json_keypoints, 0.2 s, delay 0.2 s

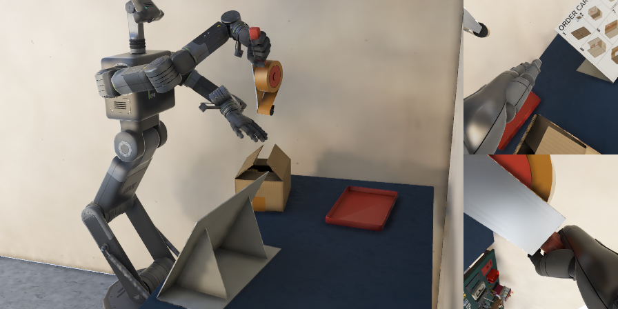R 608 -250 1355, 21 -86 -46, 97 26 -3, 0, tips 38 65 102, 21 41 66, 5 40 65, -10 36 62, -23 34 59. L 488 -100 1019, 22 -11 -97, -86 45 -24, 30, tips 55 -104 74, 26 -143 97, 4 -153 102, -17 -144 98, -39 -121 88. Base. Camera 1268 -1845 1592, -41 86 -30, 91 42 -4
{"right": {"points": [582.5, -146.3, 1409.6, 598.4, -252.4, 1354.9, 617.8, -247.3, 1354.2], "thumb": [38.3, 65.2, 101.6], "index": [20.5, 41.1, 65.9], "middle": [5.3, 39.9, 64.9], "ring": [-9.6, 35.7, 61.6], "little": [-22.5, 34.2, 59.2]}, "left": {"points": [462.3, -85.8, 1135.8, 466.9, -88.2, 1013.4, 509.5, -110.8, 1025.5], "thumb": [55.2, -103.6, 74.5], "index": [26.4, -143.3, 97.3], "middle": [4.1, -153.4, 101.6], "ring": [-17.5, -144.4, 97.8], "little": [-39.5, -120.7, 88.2]}, "base": [0.0, 0.0, 0.000]}

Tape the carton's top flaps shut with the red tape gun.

{"right": {"points": [583.0, -146.9, 1411.6, 599.0, -252.1, 1355.2, 618.3, -247.0, 1354.6], "thumb": [34.1, 73.1, 97.6], "index": [21.5, 44.1, 52.1], "middle": [4.6, 46.0, 56.9], "ring": [-9.8, 40.8, 48.7], "little": [-23.0, 39.0, 44.2]}, "left": {"points": [462.8, -85.9, 1135.5, 467.5, -88.1, 1013.1, 510.0, -110.7, 1025.2], "thumb": [55.2, -104.0, 75.1], "index": [27.0, -142.7, 97.9], "middle": [4.1, -153.5, 101.4], "ring": [-17.5, -144.5, 97.6], "little": [-39.9, -122.2, 85.3]}, "base": [-61.2, -9.7, 0.211]}
